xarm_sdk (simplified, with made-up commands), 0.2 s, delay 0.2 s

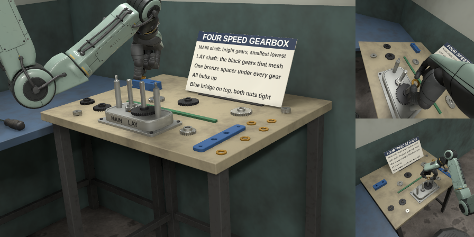R 516 -26 142, -9 12 -99, 81 59 0, 11, tips 23 35 129, 23 76 131, 8 54 76, -13 51 67. Base. Camera -426 -1104 494, 67 67 -32, 69 -72 -6
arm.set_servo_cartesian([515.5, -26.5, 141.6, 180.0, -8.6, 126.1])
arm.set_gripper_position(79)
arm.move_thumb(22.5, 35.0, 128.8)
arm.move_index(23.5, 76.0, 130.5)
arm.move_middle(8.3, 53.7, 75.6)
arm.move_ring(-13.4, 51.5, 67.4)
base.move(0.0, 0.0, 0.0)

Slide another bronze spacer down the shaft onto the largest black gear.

arm.set_servo_cartesian([515.8, -27.4, 121.6, 180.0, -8.7, 126.0])
arm.set_gripper_position(0)
arm.move_thumb(22.9, 38.7, 127.2)
arm.move_index(24.3, 71.5, 128.9)
arm.move_middle(8.2, 53.9, 76.2)
arm.move_ring(-13.4, 50.7, 67.9)
base.move(-0.1, 0.0, 0.0)
